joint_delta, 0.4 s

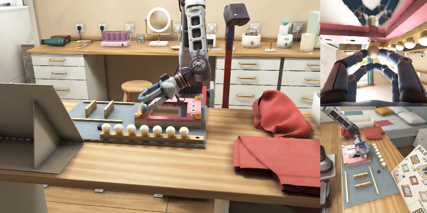R joints -10 5 136 -74 65 46, 717 -150 897, 24 -85 -48, 97 26 1, 23, tips 18 -20 146, 18 19 146, -18 6 141, -18 -5 142. Torso joints 180. Base. Camera 1786 86 1314, -92 -15 -37, -15 99 -2

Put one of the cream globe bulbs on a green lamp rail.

R500502502498498505502t500499500i500501500m500501500r500499500 B500500500
